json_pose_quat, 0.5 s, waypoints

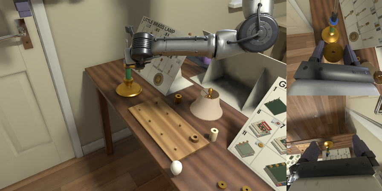R 634 -225 408, 0 0 -100, 0 -100 0, 94. L 312 42 224, -23 -70 -67, -95 31 0, 55. Base. Camera 688 705 615, -43 -68 -59, -85 53 0
{"right": {"position": [0.634, -0.225, 0.408], "rotation": [0.000, -1.000, 0.000, 0.000], "gripper": 0.094}, "left": {"position": [0.312, 0.042, 0.224], "rotation": [0.326, 0.539, -0.740, 0.238], "gripper": 0.055}, "base": [0.000, 0.000, 0.000]}

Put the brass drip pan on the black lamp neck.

{"right": {"position": [0.633, -0.225, 0.408]}, "left": {"position": [0.296, -0.027, 0.312], "rotation": [0.327, 0.548, -0.730, 0.243], "gripper": 0.045}}
